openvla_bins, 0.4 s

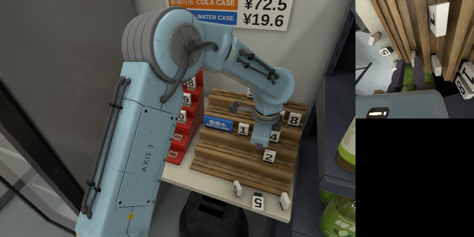R 245 61 689, 11 72 68, 40 -66 63, 20. Base. Camera 678, -11 -72 -69

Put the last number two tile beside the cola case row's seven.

151 139 125 128 128 128 71 128 128 128
